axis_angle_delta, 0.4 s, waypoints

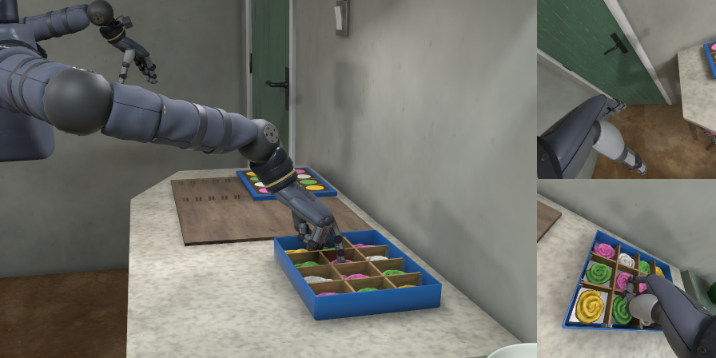R 541 -476 36, -11 5 -99, 89 -45 -12, 0, tips 33 78 94, 28 110 122, 5 40 64, -10 37 59, -22 37 55. L 380 480 265, 0 0 -100, -88 -48 0, 96, tips 15 12 123, 21 -106 124, 4 -106 125, -13 -107 122, -28 -104 102. Base. Camera 148 -1454 436, 31 92 -24, 95 -32 0

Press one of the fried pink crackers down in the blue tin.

right position: 0.1 0.0 -0.7; rotation: 0.02 -0.81 -0.59 0.1; thumb: 0.0 0.0 0.0; index: 0.1 0.1 -0.1; middle: 0.0 0.0 0.1; ring: 0.0 0.0 0.0; little: 0.0 0.0 0.1
left position: 0.0 0.0 0.0
